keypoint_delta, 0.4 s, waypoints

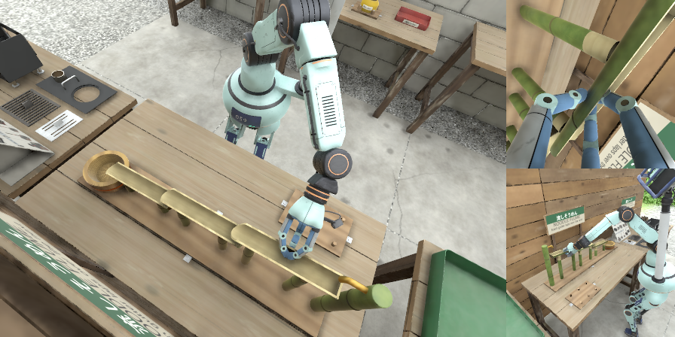R 161 616 140, -33 60 -73, -38 -79 -48, 1, tips 0 -13 146, 5 3 145, -5 3 146. Base. Camera 891, 9 84 53, 99 -11 0

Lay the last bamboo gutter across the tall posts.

R500500500502503503498496499t500496500i507505499m493504498 B500500500
